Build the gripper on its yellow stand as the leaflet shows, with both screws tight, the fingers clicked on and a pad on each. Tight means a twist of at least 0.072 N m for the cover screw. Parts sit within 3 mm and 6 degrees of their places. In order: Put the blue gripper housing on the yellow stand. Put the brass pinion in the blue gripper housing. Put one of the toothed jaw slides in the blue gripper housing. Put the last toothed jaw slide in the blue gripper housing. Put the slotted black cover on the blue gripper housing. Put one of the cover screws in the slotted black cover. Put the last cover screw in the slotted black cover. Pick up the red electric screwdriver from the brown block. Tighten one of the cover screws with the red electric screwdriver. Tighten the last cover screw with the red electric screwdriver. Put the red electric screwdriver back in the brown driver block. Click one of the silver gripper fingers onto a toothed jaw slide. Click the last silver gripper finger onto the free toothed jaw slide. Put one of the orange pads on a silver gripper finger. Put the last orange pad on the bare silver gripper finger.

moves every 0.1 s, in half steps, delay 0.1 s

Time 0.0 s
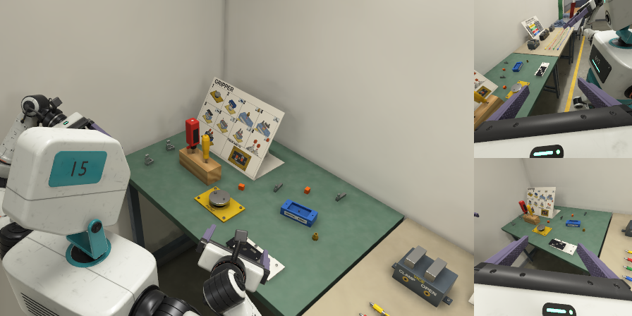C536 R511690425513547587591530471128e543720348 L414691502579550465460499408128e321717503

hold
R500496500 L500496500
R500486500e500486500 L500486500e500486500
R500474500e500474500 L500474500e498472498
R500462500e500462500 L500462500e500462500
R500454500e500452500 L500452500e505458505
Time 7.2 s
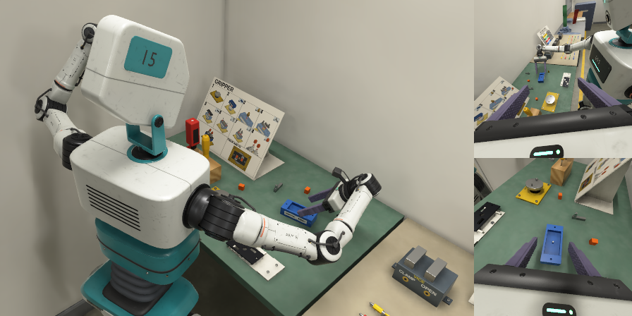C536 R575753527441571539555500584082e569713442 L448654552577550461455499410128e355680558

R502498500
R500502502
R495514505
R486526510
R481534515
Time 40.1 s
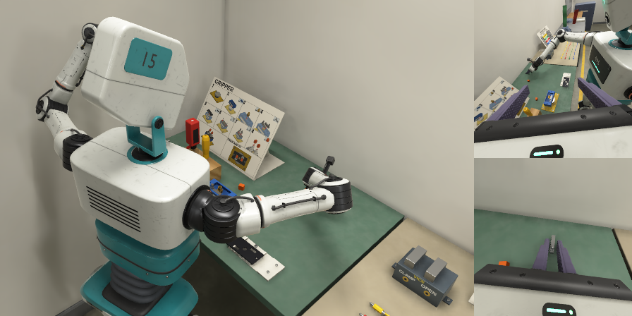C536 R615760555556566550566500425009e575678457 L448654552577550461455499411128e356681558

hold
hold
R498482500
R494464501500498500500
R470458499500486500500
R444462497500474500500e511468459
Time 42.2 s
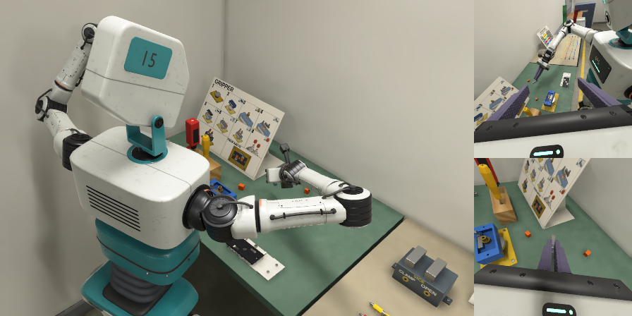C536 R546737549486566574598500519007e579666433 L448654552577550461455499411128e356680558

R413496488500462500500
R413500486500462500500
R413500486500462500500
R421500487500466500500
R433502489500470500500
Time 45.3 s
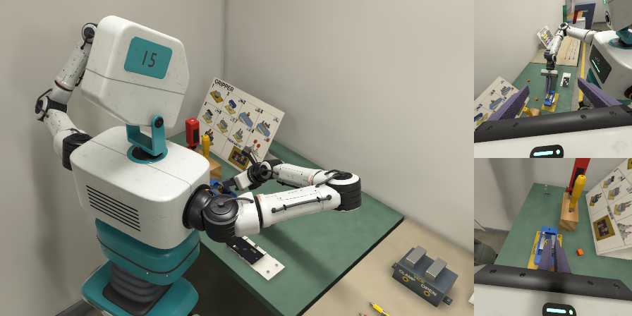C536 R504741543448566554573501569007e577668449 L448654552577550461455499411128e356680558

R500508500
R500508500
R500508500
R500508500
R500508498
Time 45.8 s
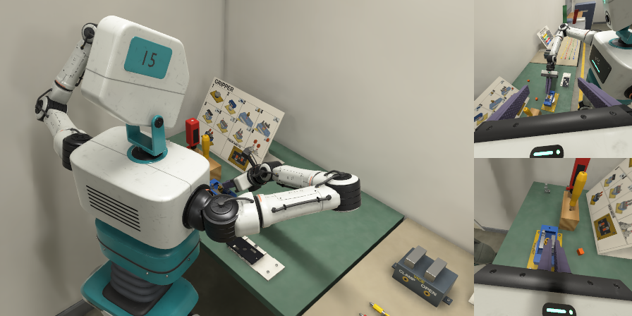C536 R504744543448566554573501569007e577669449 L448654552577550461455499411128e356680558

R500508498
R500506500
hold
hold
R500502500500500498514
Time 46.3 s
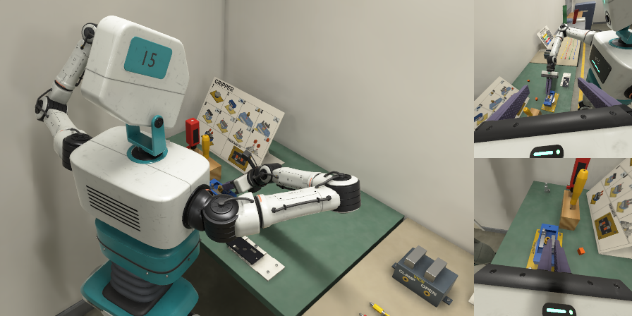C536 R504745543448566554573501569007e577670449 L448653552577550461455499411128e356680558

hold
hold
hold
hold
hold
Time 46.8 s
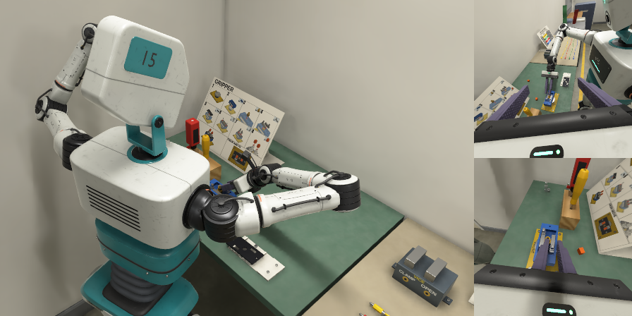C536 R504745543448566554573501569021e577670450 L448654552577550461455499411128e356680558

R500496500 L502502498500500500460
R503486496 L510514491500502500460
R507472493 L519528481502502502460
R517458495 L531544471503504505500
R531450499498496500500 L543558462505506507460
R551452510496492497500 L550570456505508507476
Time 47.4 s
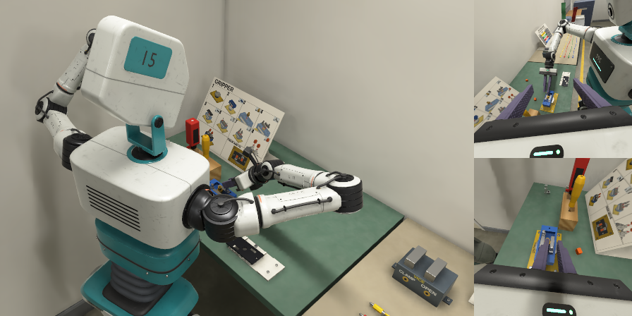C536 R506739542448566554573500569021e577668446 L452659548576552460454499411094e356682558

R568458519497488495500 L555576450505508507500
R573460524499486496500 L555578448505506509500
R571462524498486498500 L555578450505506509500
R563466521498488498500 L555578450505508507500
R554472519499490496500 L557578451505508507500
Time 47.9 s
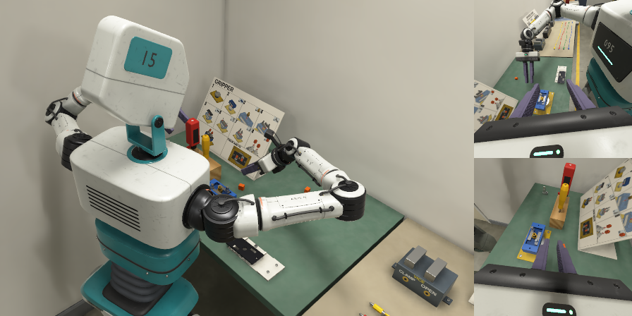C536 R523727547445569547565500576021e578670443 L467680534568559458448500415070e363688561

R538480514499492496500 L557578449505508507500
R525488508498496498500 L555578448505508507500
R513494504 L555578450505506507500
R504498503500500500500 L557578451507506507500
L557578451507506507500
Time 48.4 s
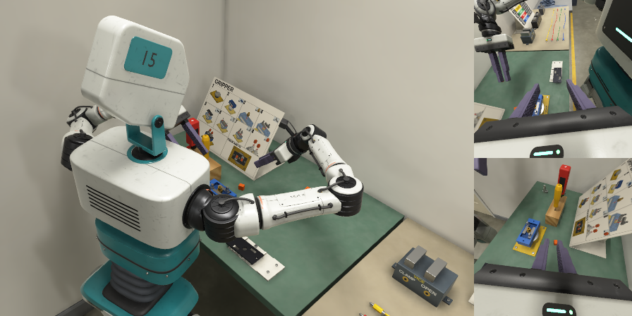C536 R533722550444571542560500580021e577670447 L482702520561566455441500419070e379696566

L557578451507506507500
L557578453507506507500
L557578453507508507500
L557580453507508507500
L557580453507506507500
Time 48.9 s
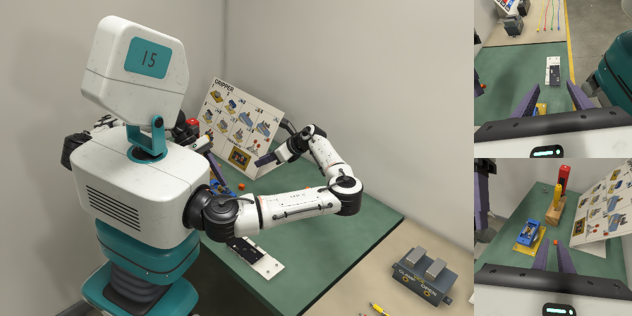C536 R533722550444571542560500580021e577670447 L498723506552572455435500424070e400704566

L557578453507506505500
L557576453507506505500
L552572458505506505500
L545564463505504505500
L533546473505502505500
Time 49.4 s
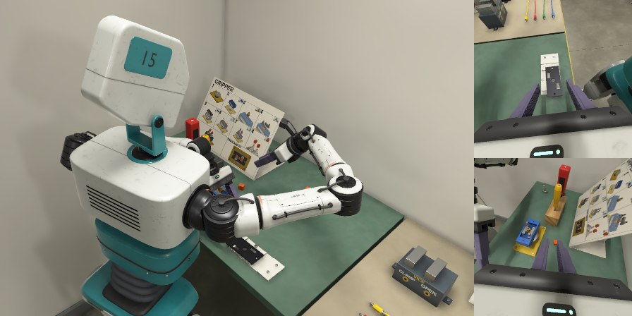C536 R533722550444571542560500580021e577670447 L513744493545578456430500429070e420712559

L521530483504502503500
L511516494
L502506500
hold
hold
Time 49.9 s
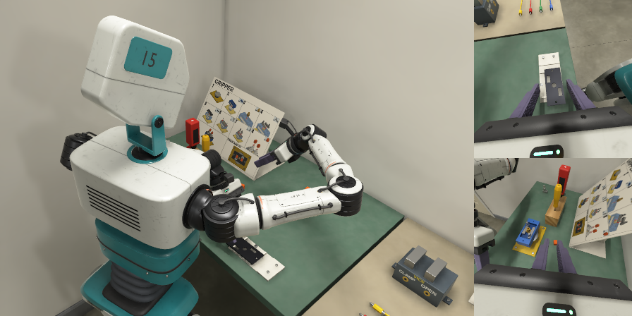C536 R533722550444571542560500580021e577670447 L518752488542580457429500430070e427714555

L507514495
L512530488
L515538482
L515538482500500502500
L512534486
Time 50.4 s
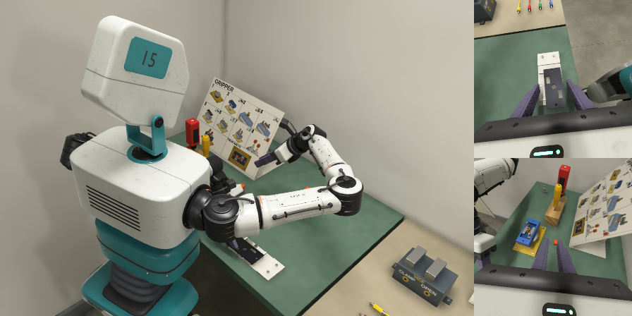C536 R533722550444571542560500580021e577670447 L520757486542580457429500430070e428717553

L510526489
hold
L500504498
L500500500500500498460
L500500500500500500460
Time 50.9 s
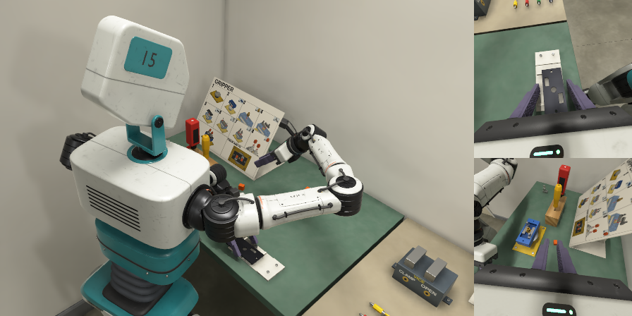C536 R533722550444571542560500580021e577670447 L522763484542580457429499430070e430719550

L500500500500500500460
hold
L500500500500500500460
L500500500500500500490
L500500500500500500490
L500500500500500500490
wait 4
L500484500
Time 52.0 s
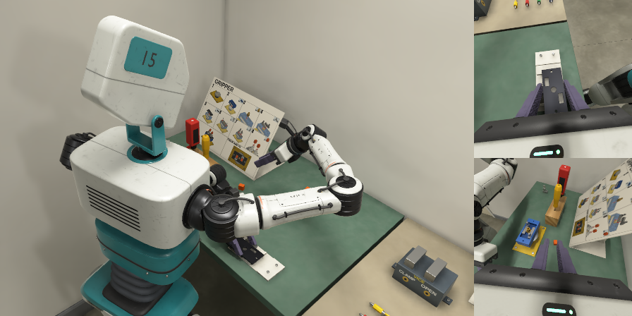C536 R533722550444571542560500580021e577670447 L522763484542580457429500430055e430719550

L495466503
L483452519
L469448541500502500500
L456448558
L448450566
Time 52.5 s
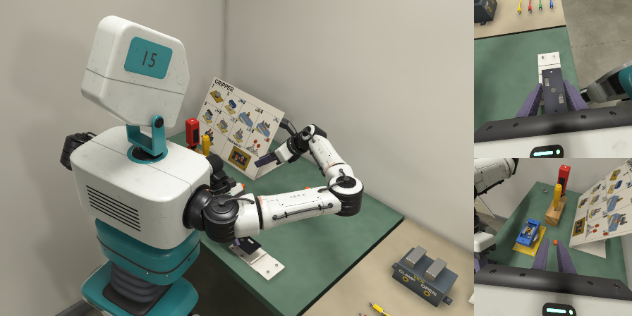C536 R533722550443571542560500580021e577670447 L519753488542580457428500430055e427715555

L443456572
L441462575500502502500
L439468577
L439472577500502500500
L436480579
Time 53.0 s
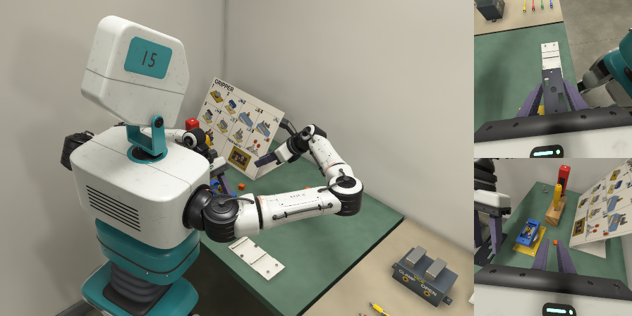C536 R533722550443571542560500580021e577670447 L503742508542580457428500431055e408707564

L438486579
L444494570500502502500
L451500561
L464502545
L477502531
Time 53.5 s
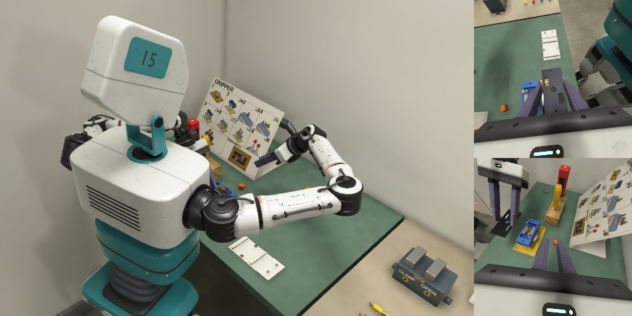C536 R533722550443571542560500580021e577670447 L487738528541580456427500432055e387703565

L489502514
hold
L500500500
hold
L502500502
L513500508
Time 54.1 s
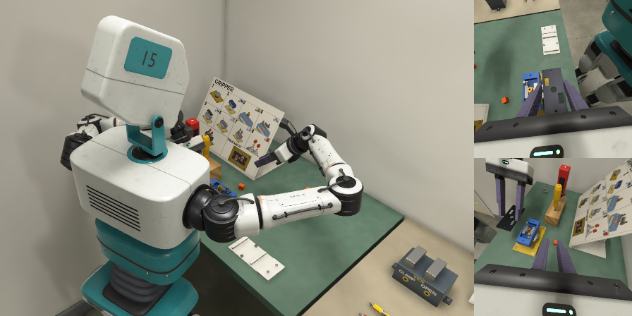C536 R533722550444571542560500580021e577670447 L484739532541580456427500432055e383702565

L528500515500500498500
L542502525
L552502531
L554502531
L548504528500498498500
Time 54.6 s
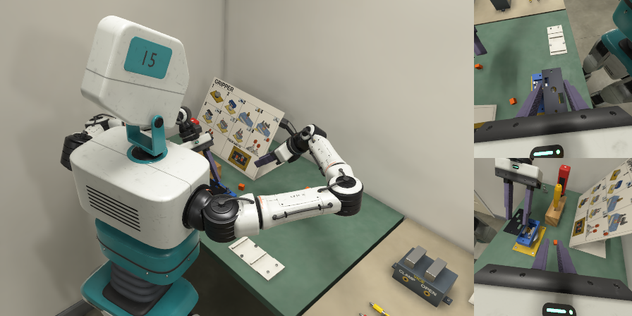C536 R533722550444571542560500580021e577670447 L492739537541580456427500432055e392703566

L531510519
L514514511
L505510505
L502504500
hold
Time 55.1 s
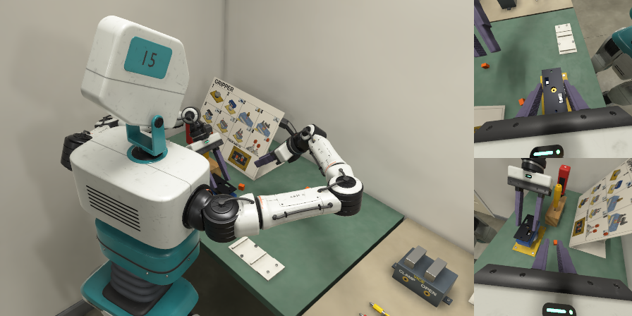C536 R533722550444571542560500580021e577670447 L500742542542579456427501431055e398704566

hold
hold
L500502502
L500506502
L498510500
L498510500
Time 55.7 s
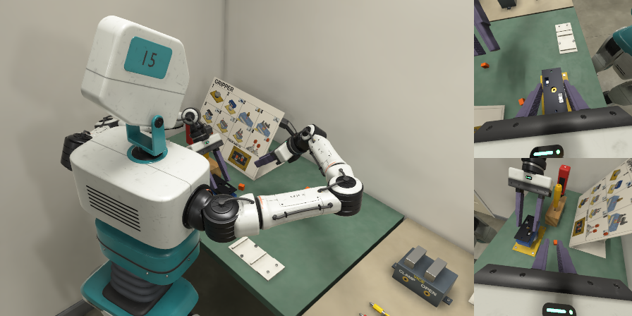C536 R533722550443571542560500580021e577670447 L500743542542579456427501431055e398704566

L500510500
L500510500
L500510500
L500516500
L500500500
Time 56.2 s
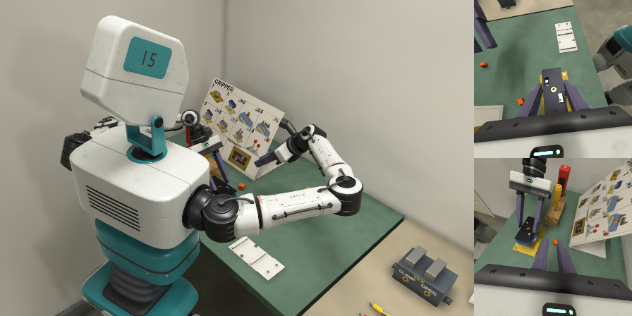C536 R532722550444571542560500580021e577670447 L500744542543579456427501431055e398705566

hold
hold
hold
hold
hold
L500496498
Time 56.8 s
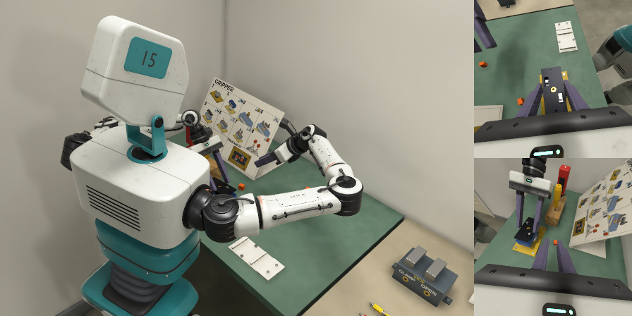C536 R533722550444571542560500580021e577670447 L500744542542579456427501431055e398705566

L500494498
L500494500
hold
L500500500500500502500
L502500500
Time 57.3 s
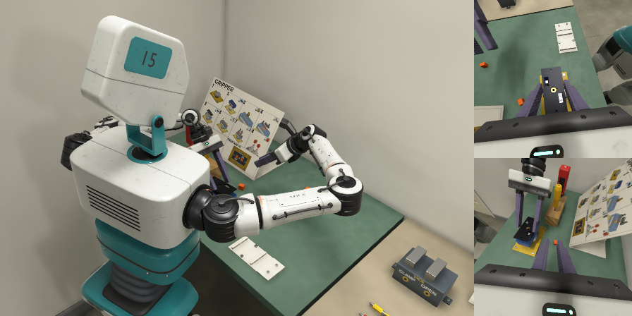C536 R533722550444571542560500580021e577670447 L500743541542579456427501431055e398705566

hold
hold
hold
L498502500
L498506500
L500508500
